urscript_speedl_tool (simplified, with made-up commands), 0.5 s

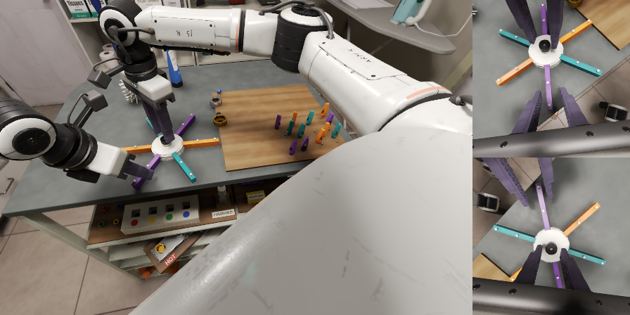R -193 388 408, 0 100 0, -74 0 67, 39. L -233 408 295, 14 90 41, 95 0 -32, 40. Base. Head -42 50. Camera 450, 0 77 64, 100 0 0

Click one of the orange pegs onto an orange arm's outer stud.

right: speedl(in_tool([-0.001, 0.000, -0.066, 0.00, 0.00, 0.00]), a=5)
right: rq_move(178)
left: speedl(in_tool([-0.121, 0.000, -0.171, 0.00, -0.28, 0.02]), a=5)
left: rq_move(175)
set_base([0.000, 0.000, 0.000])
set_head([0.00, 0.00])
